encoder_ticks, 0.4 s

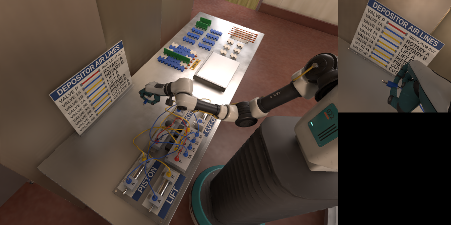R joints 21 5 89 -13 -53 30, 616 -307 959, 39 -1 -92, 84 -41 36, 2, tips 18 34 106, 19 57 108, 6 45 63, -10 42 56, -22 42 52. Torso joints 411. Base. Camera 554 281 1688, -6 -58 -81, -100 0 7
2289,2110,3063,1903,1440,2393,2,18,34,106,19,57,108,6,45,63,-10,42,56,-22,42,52,411,0,0,2048

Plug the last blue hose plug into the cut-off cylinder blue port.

2234,2147,3236,2040,1465,2030,0,18,41,103,20,50,103,6,45,63,-10,43,56,-22,42,50,411,0,0,2048
